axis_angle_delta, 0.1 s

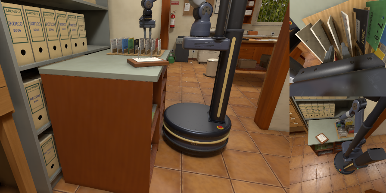R 435 121 909, 2 -21 -98, 100 9 0, 26. Base. Camera 74 1410 968, 26 -89 -38, -96 -29 1

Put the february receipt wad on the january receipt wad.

position: -0.1 0.0 -1.5; gripper: 1.8
base: 0.0 0.0 0.0
